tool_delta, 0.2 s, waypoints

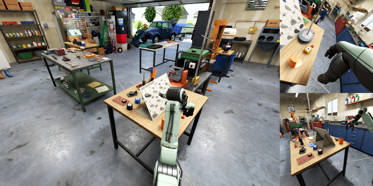R 257 525 576, 3 100 2, 80 -4 60, 81, tips 20 5 149, 31 104 150, 8 107 150, -13 48 80. Base. Head 36 31. Camera 1540, 0 52 85, 100 0 0

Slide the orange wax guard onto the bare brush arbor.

R587496537494497548459t500522500i500481500m500479500r500500500
